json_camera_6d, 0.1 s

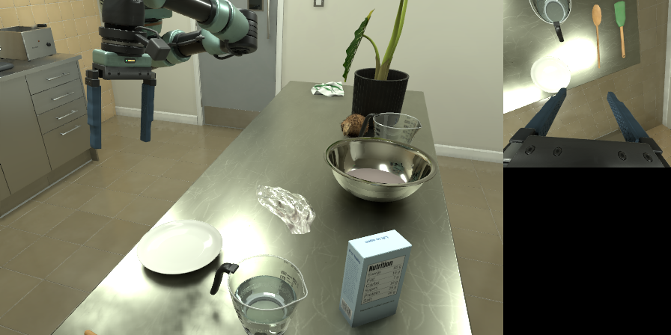R -216 -50 638, -12 94 33, -66 17 -73, 80. Camera 600, 0 -88 -47
{"arm": {"position": [-0.216, -0.050, 0.638], "rotation": [0.743, 0.309, -0.594, -0.657, 0.171, -0.734], "gripper": 0.080}}

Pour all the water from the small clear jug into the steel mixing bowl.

{"arm": {"position": [-0.199, -0.040, 0.648], "rotation": [0.827, 0.320, -0.463, -0.535, 0.193, -0.823], "gripper": 0.080}}
